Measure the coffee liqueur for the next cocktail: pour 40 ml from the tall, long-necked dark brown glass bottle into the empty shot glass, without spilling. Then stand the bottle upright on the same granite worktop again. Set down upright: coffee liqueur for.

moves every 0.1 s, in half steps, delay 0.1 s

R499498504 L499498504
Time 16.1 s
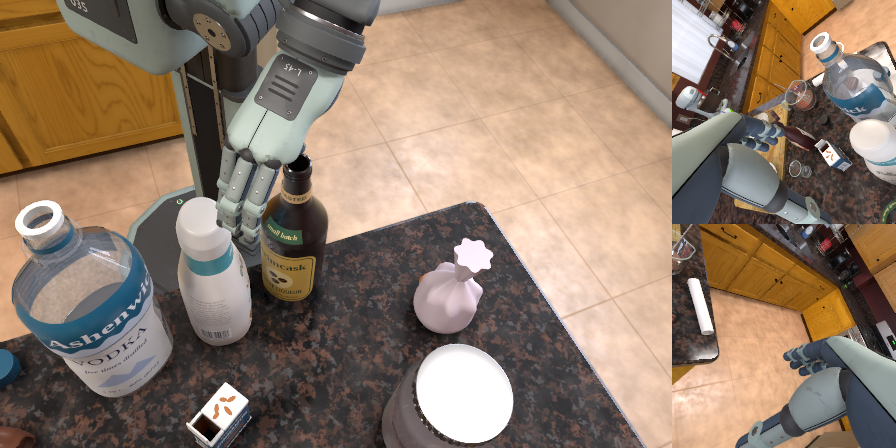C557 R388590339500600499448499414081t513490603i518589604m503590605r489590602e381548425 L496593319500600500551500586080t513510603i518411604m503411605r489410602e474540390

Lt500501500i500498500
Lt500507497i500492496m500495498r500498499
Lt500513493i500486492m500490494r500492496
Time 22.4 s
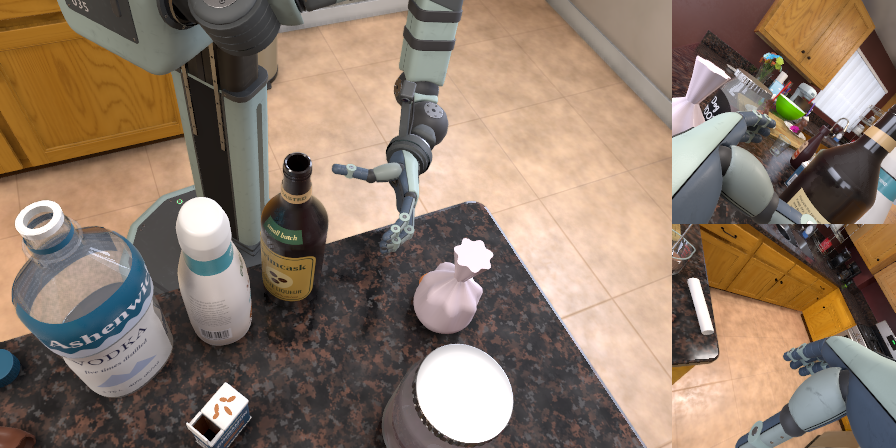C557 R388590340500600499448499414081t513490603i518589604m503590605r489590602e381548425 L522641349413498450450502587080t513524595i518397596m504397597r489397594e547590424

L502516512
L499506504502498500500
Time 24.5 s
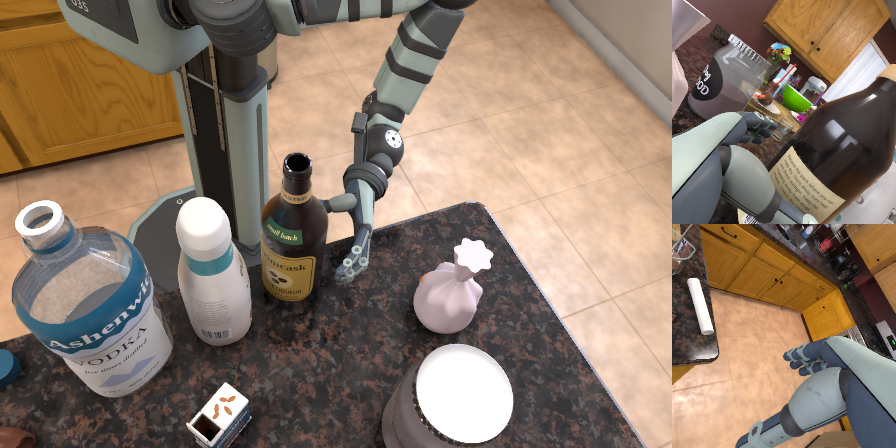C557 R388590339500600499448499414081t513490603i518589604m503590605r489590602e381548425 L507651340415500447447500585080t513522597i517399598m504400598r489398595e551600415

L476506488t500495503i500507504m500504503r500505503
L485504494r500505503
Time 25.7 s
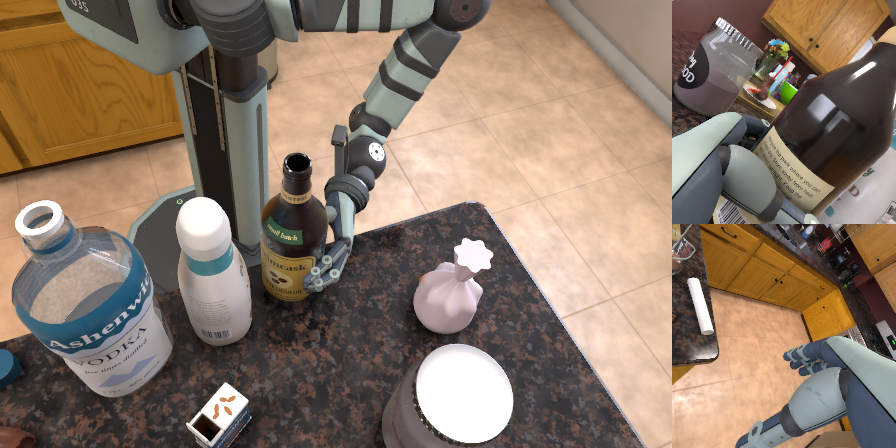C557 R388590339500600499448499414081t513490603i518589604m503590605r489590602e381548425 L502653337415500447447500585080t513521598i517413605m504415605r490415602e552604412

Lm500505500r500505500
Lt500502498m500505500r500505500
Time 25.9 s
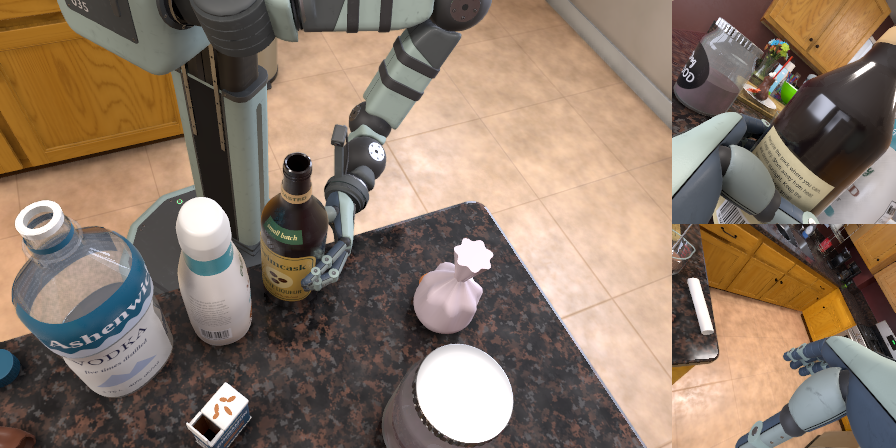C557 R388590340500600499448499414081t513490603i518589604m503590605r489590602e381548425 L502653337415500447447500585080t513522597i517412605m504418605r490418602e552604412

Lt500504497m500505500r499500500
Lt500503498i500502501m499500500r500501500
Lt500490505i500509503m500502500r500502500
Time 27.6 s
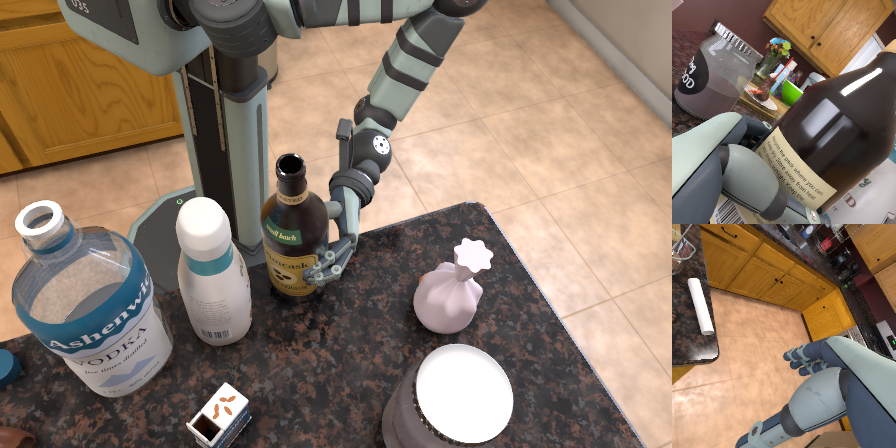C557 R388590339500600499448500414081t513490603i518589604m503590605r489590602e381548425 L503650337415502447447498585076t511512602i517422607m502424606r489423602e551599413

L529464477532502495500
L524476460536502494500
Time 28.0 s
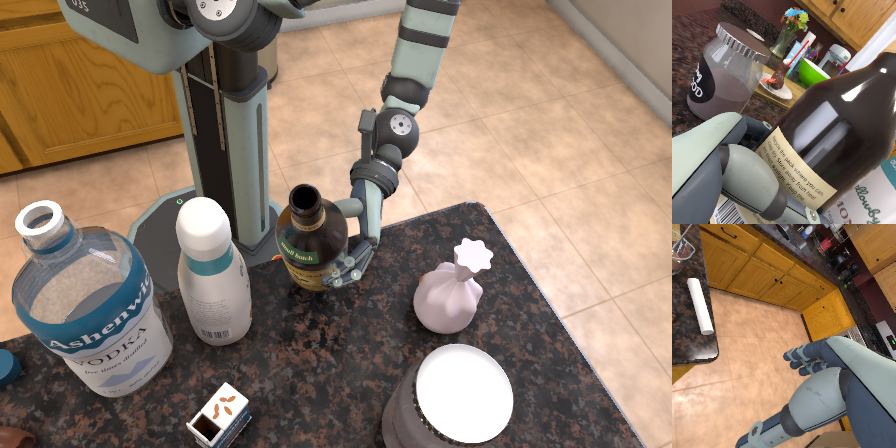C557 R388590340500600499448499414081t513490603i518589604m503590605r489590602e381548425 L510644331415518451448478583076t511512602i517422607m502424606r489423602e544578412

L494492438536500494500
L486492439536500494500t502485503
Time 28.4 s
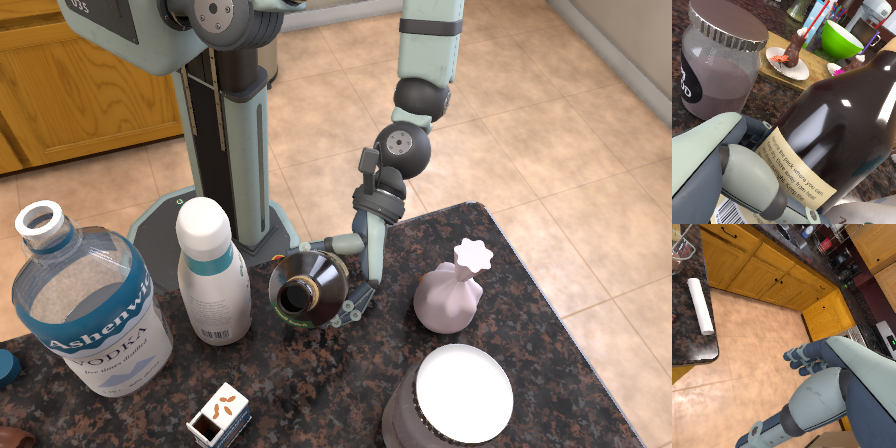C557 R388590339500600499448499414081t513490603i518589604m503590605r489590602e381548425 L509644319415532458448462576076t511512602i517422607m503424606r489423602e536566401

L482502454536500494500
L485504460536498494500
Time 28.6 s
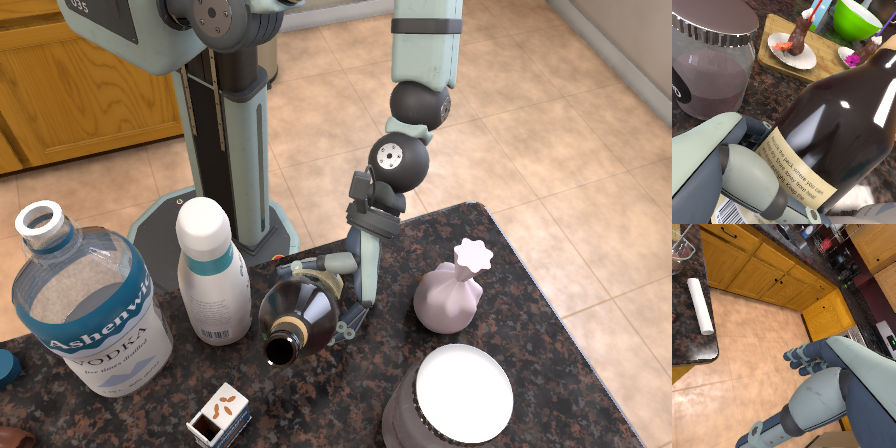C557 R388590339500600499448499414081t513490603i518589604m503590605r489590602e381548425 L507645313416539462446454571076t512512602i517422607m503424606r489423602e532563396

L490506465538496494500
L498508474538496494500e479496457
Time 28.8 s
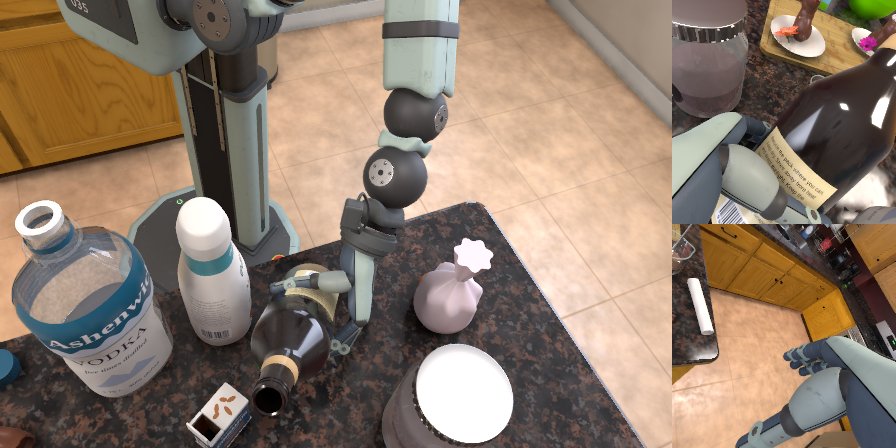C557 R388590339500600499448499414081t513490603i518589604m503590605r489590602e381548425 L506646309417545467445446564076t512512602i517422607m503424606r489423602e529560390

L505508479536496494500e485504458
L510510486534496495500
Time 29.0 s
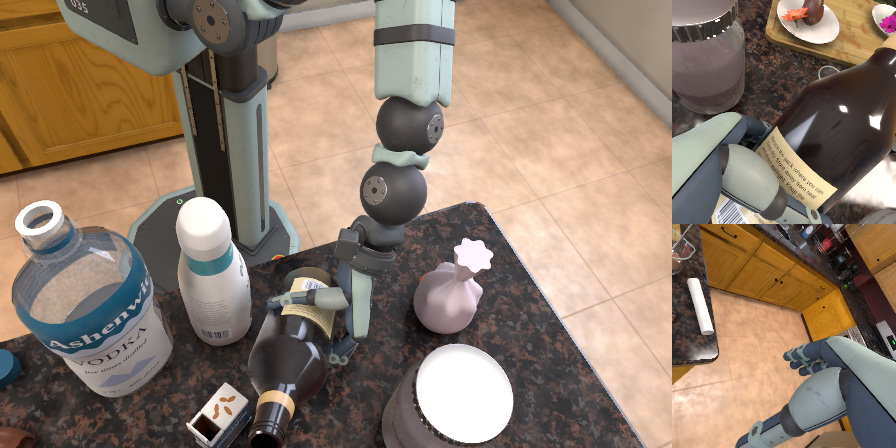C557 R388590339500600499448499414081t513490603i518589604m503590605r489590602e381548425 L506648306419551473443439555076t512512602i517422607m503424606r489423602e526560386

L513512490532498495500
L509510494526498496500
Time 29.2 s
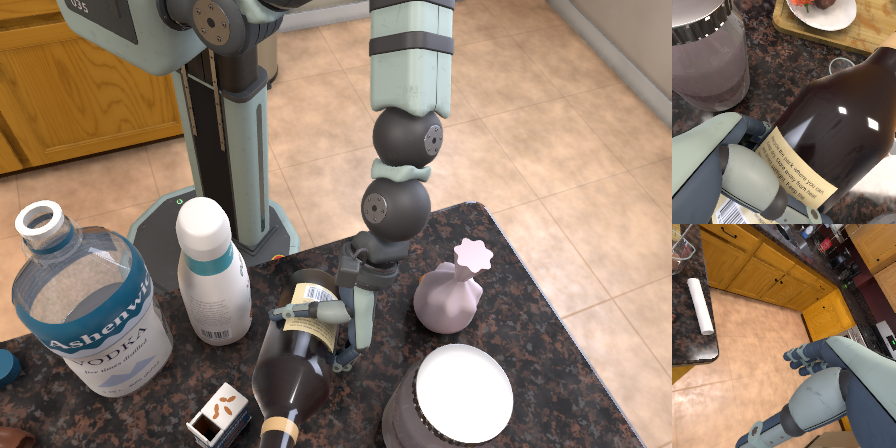C557 R388590339500600499448499414081t513490603i518589604m503590605r489590602e381548425 L507651303420557480441433544076t512512602i517422607m503424606r489423602e525560382

L506506499520500497500
L502502502514500498500
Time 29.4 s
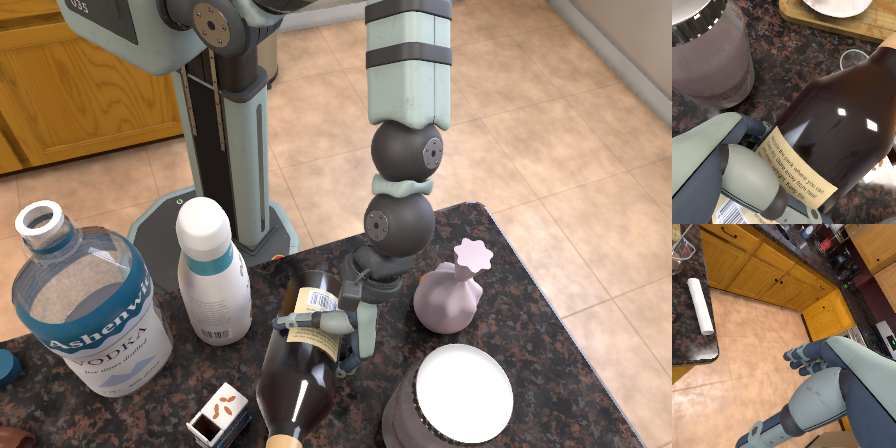C557 R388590339500600499448499414081t513490603i518589604m503590605r489590602e381548425 L508652303421559484440430538076t513512602i517422607m503424606r489423602e523560378

L503500504510500498500
hold
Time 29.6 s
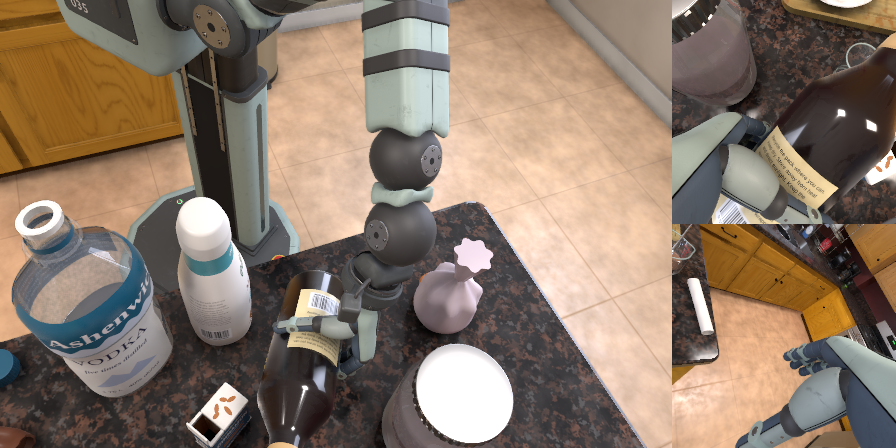C557 R388590339500600499448499414081t513490603i518589604m503590605r489590602e381548425 L508653302421560487440428535076t513512602i517422607m503424606r489423602e522561376

hold
hold
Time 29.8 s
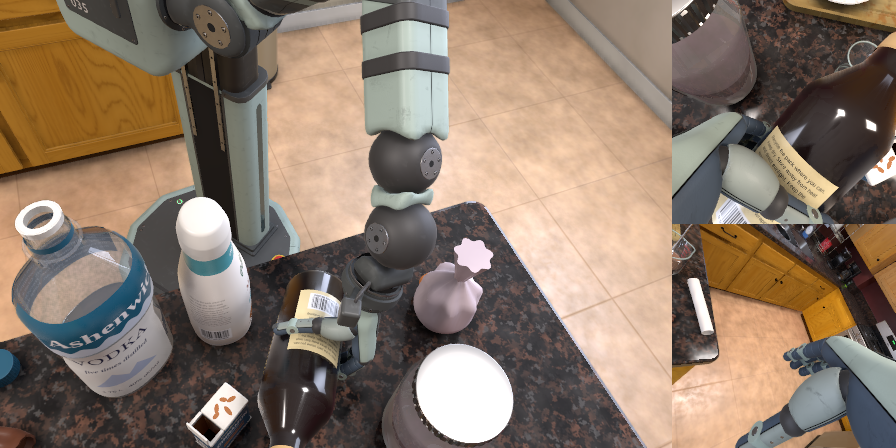C557 R388590339500600499448499414081t513490603i518589604m503590605r489590602e381548425 L509653302421560488440428534076t513512602i517422607m503424606r489423602e522561375

hold
Lm501511500r500509501
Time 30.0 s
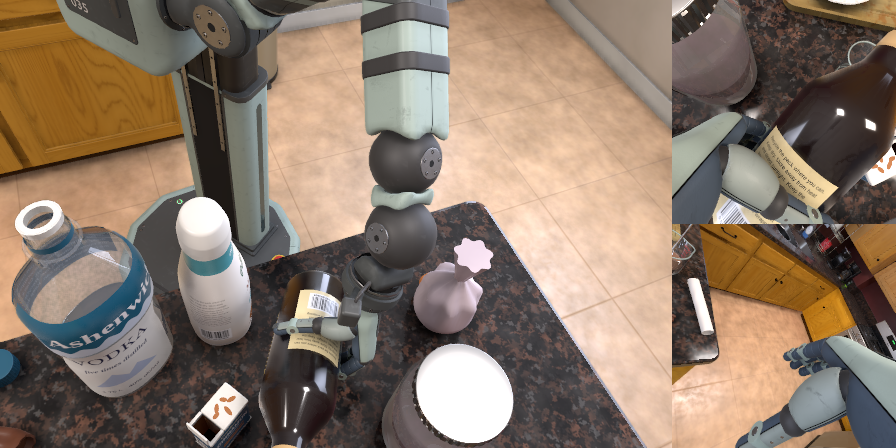C557 R388590339500600499448499414081t513490603i518589604m503590605r489590602e381548425 L509653302421560488440428534076t513512602i517422607m503424606r489423602e522561375

L499492506
hold
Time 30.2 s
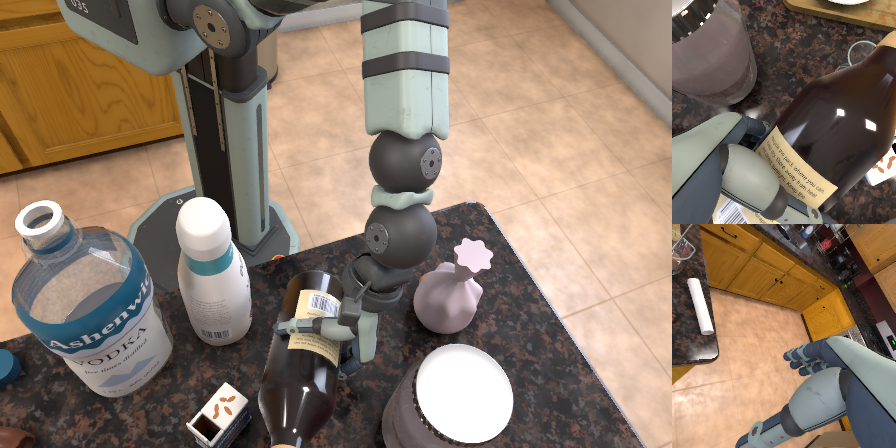C557 R388590339500600499448499414081t513490603i518589604m503590605r489590602e381548425 L509653302421560488440428534076t513512602i517422607m503424606r489423603e522561375

Lr500507500
hold
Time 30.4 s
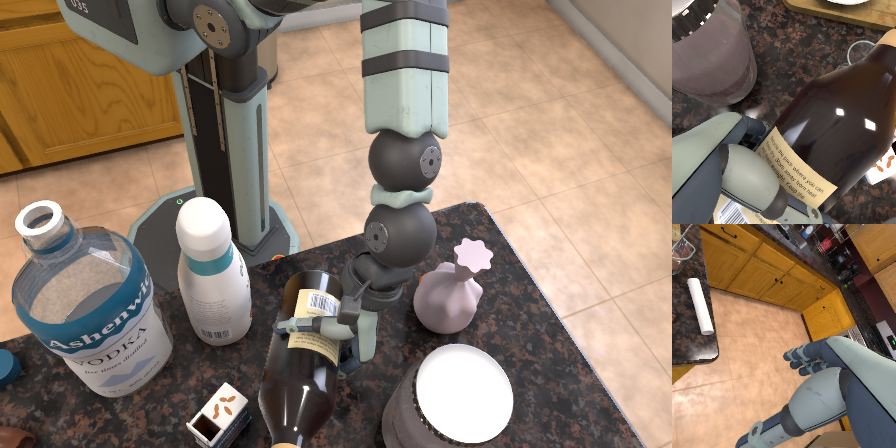C557 R388590339500600499448499414081t513490603i518589604m503590605r489590602e381548425 L508653303421560488440428534076t513512602i517422607m503424607r489423603e522561375

hold
L501496506504500499500
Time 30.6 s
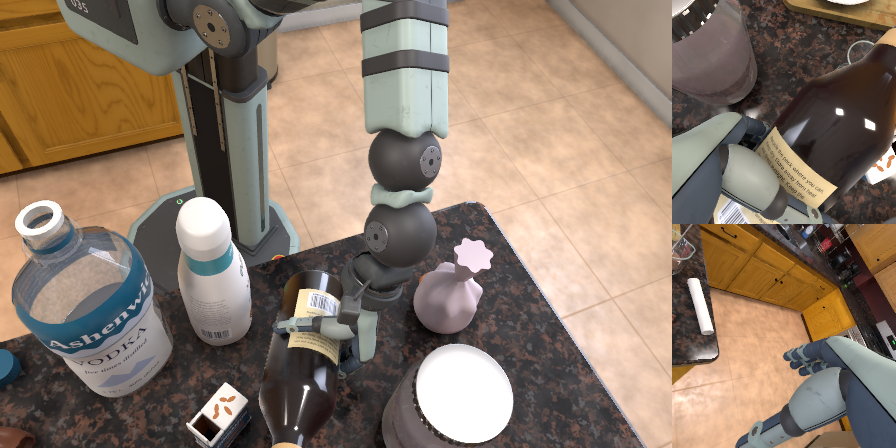C557 R388590339500600499448499414081t513490603i518589604m503590605r489590602e381548425 L508653303421560488440428534076t513512602i517422607m503424607r489423603e522561375

L501498506506500499500
L499502508508500499500
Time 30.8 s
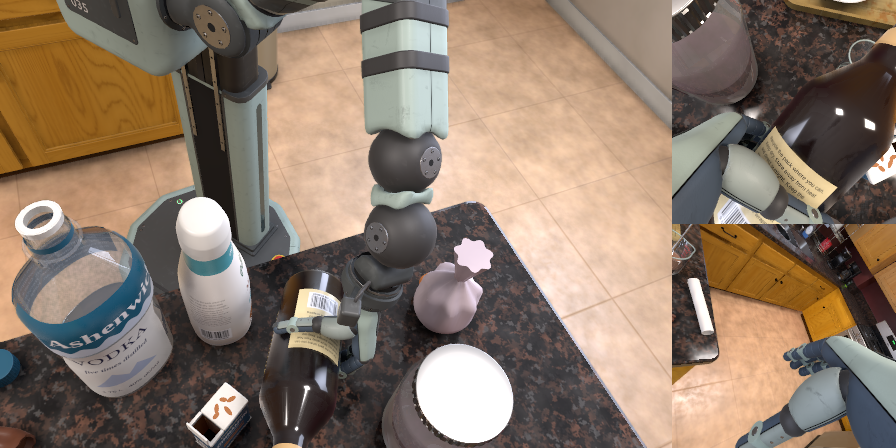C557 R388590339500600499448499414081t513490603i518589604m503590605r489590602e381548425 L509654303421561488439428533076t513512602i517422607m503424607r489423603e522561375

L499504508512500498500
L502510510516500497500
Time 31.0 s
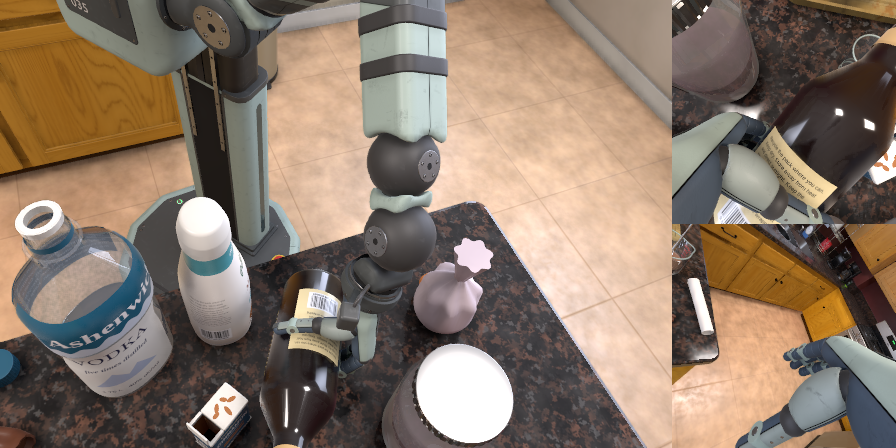C557 R388590339500600499448499414081t513490603i518589604m503590605r489590602e381548425 L509655303422561490439427531076t513512602i517422607m503424607r489423603e521561374

L504512512518500497500
L502512512520500497500
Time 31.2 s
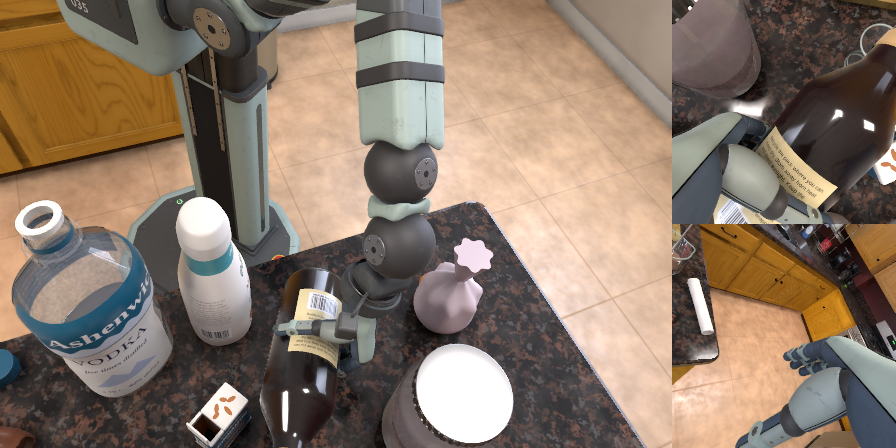C557 R388590339500600499448499414081t513490603i518589604m503590605r489590602e381548425 L509656304422562494439426527076t513512602i517422607m503424607r489423603e520562372

L501506508518500497500t498484503i500516501r501506500
L501498506516500497500
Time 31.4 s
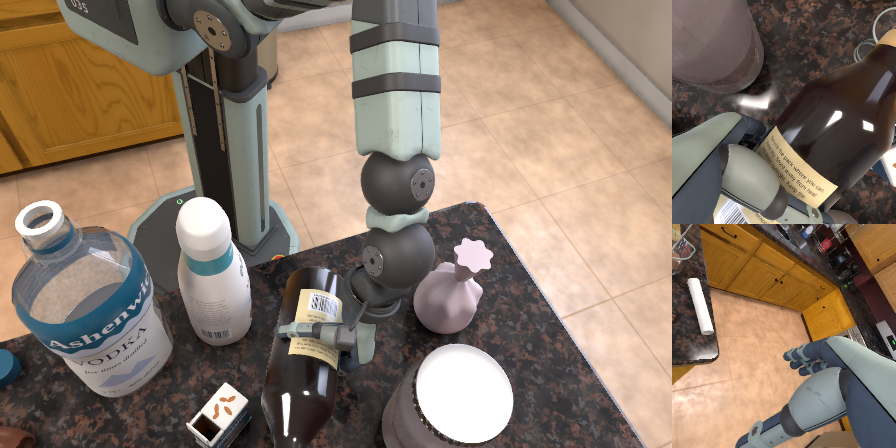C557 R388590339500600499448499414081t513490603i518589604m503590605r489590602e381548425 L509658305423563497438425523076t514512602i517422607m503424607r489423603e519562370

L499490506512500498500
L499486506508500499500
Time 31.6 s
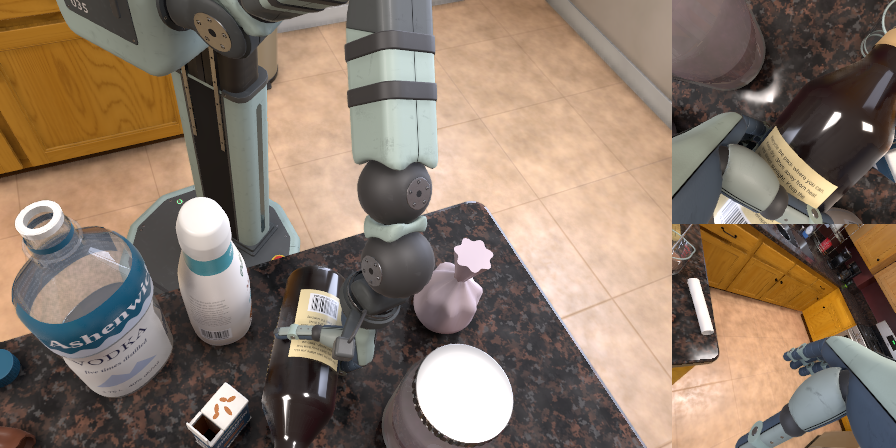C557 R388590339500600499448499414081t513490603i518589604m503590605r489590602e381548425 L509659305423564501437424518076t513512602i517422607m503424607r489423603e518563368

L501486504506500499500
hold
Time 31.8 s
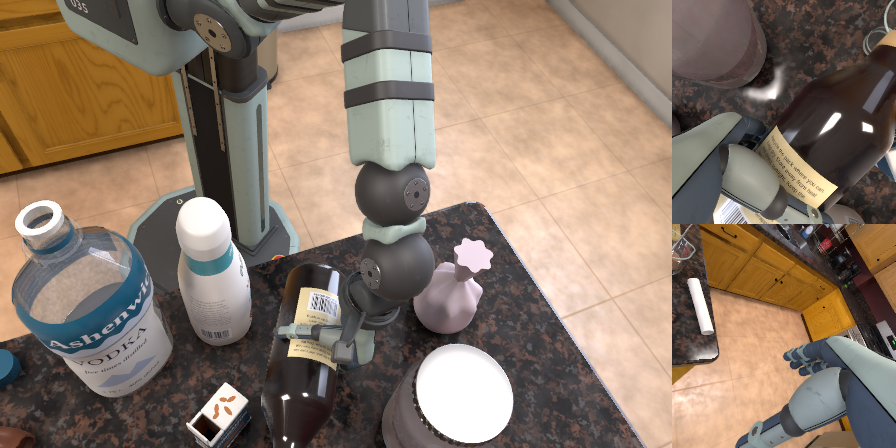C557 R388590339500600499448499414081t513490603i518589604m503590605r489590602e381548425 L509658305423564503437424516076t513512602i517422607m503424607r490423603e517563367

hold
hold
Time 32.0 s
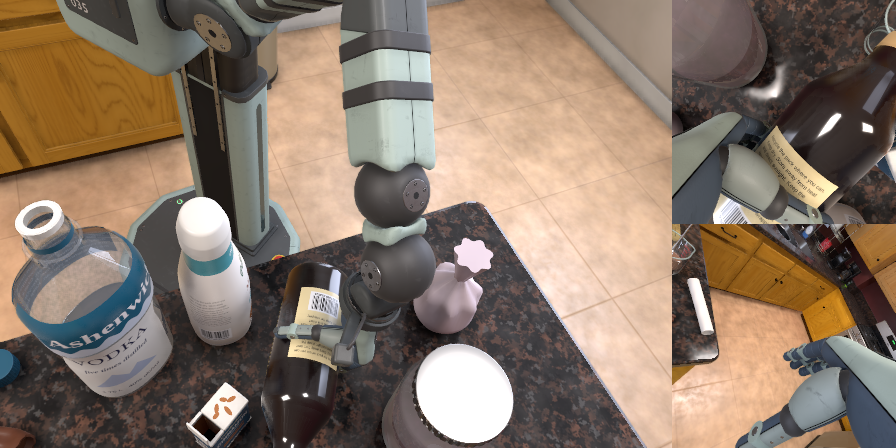C557 R388590339500600499448499414081t513490603i518589604m503590605r489590602e381548425 L509657305423564504437424514076t513512602i517422607m503424607r490423603e516563366

hold
L501492504502500500500
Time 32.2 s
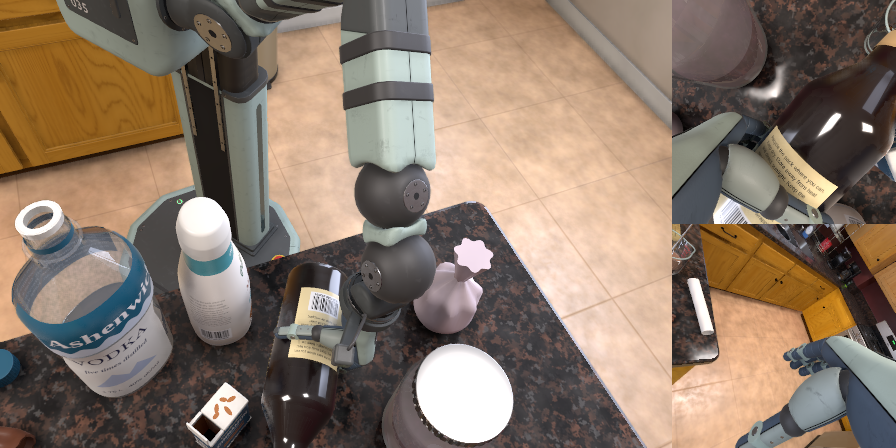C557 R388590339500600499448499414081t513490603i518589604m503590605r489590602e381548425 L509657305423564504437424514076t513512602i517422607m503424607r490423603e516563366

L501490504
L500490502502500500500
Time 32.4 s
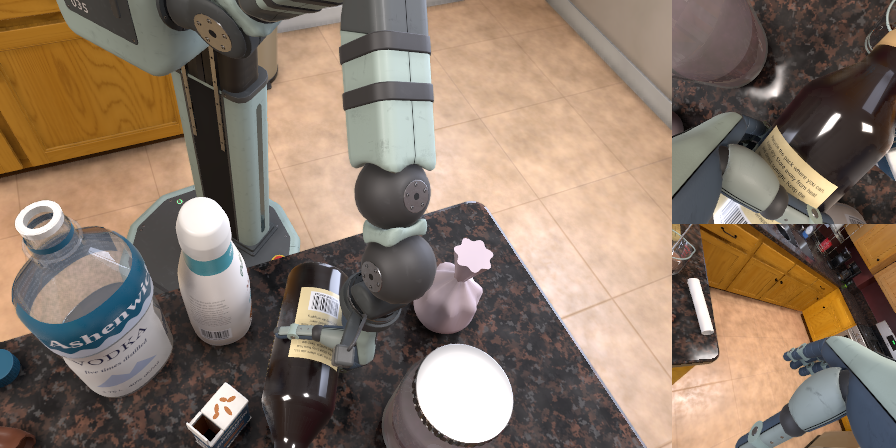C557 R388590339500600499448499414081t513490603i518589604m503590605r489590602e381548425 L509657305423564505437424514076t513512602i517422607m503424607r490423603e516563366

hold
hold
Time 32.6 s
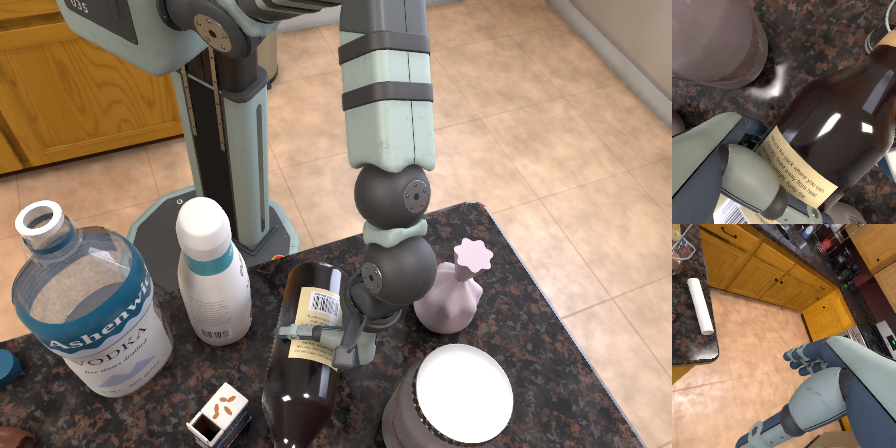C557 R388590339500600499448499414081t513490603i518589604m503590605r489590602e381548425 L509657305423564505437424513076t513512602i517422607m503424607r490423603e516563366

hold
hold
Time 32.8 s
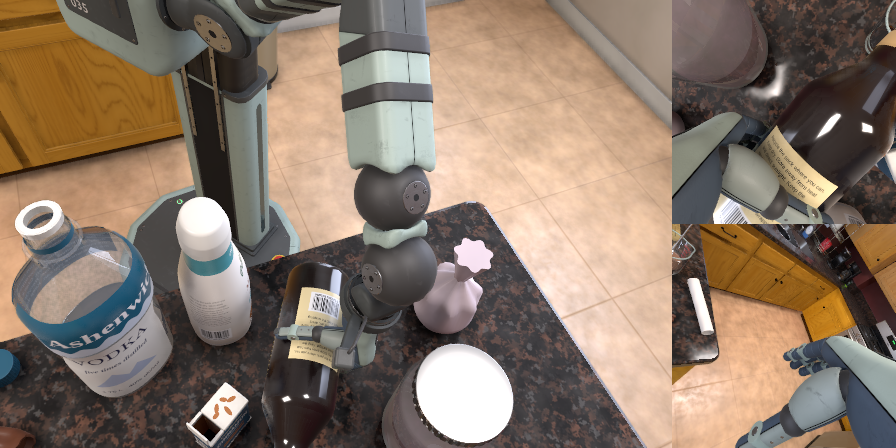C557 R388590339500600499448499414081t513490603i518589604m503590605r489590602e381548425 L509657305423564505437424513076t513512602i517422607m503424607r490423603e516563366

hold
L501492504
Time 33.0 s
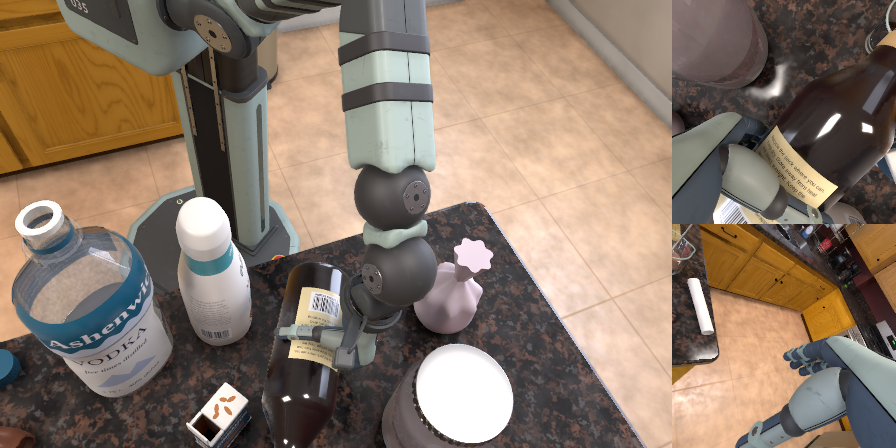C557 R388590339500600499448499414081t513490603i518589604m503590605r489590602e381548425 L509657305423564505437424513076t513512602i517422607m503424607r490423603e516563366

hold
hold
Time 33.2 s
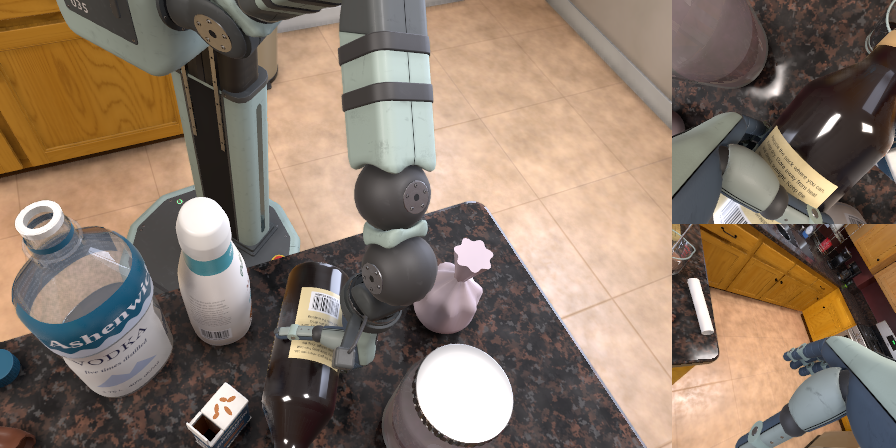C557 R388590339500600499448499414081t513490603i518589604m503590605r489590602e381548425 L509657305423564505437424513076t513512602i517422607m503424607r490423603e516563366

hold
hold
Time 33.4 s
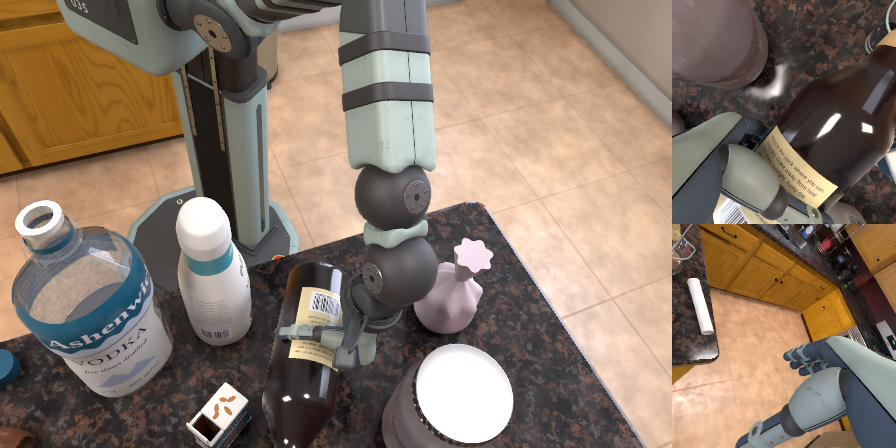C557 R388590339500600499448499414081t513490603i518589604m503590605r489590602e381548425 L509657305423564505437424513076t513512602i517422607m503424607r490423603e516563366

hold
hold
